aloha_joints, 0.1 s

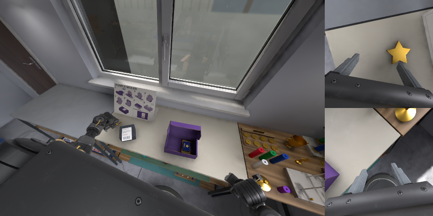R joints -17 11 1 125 -37 -90 68, 345 -301 147, 32 -17 -93, -47 -88 0, 64. L joints 7 32 10 62 -26 -61 80, 440 627 43, 14 33 -93, 93 -38 0, 100. Torso joints 929. Base. Camera 123 29 863, 62 24 -74, 36 -93 0
[0.128, 0.551, 0.170, 1.090, -0.451, -1.066, 1.397, 0.90, -0.295, 0.193, 0.021, 2.180, -0.637, -1.568, 1.192, 0.58, 0.929, 0.000, 0.000, 0.000]

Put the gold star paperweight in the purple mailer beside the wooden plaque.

[0.201, 0.562, 0.160, 1.052, -0.472, -1.101, 1.372, 0.90, -0.293, 0.192, 0.022, 2.178, -0.637, -1.568, 1.190, 0.58, 0.929, 0.000, 0.000, 0.000]
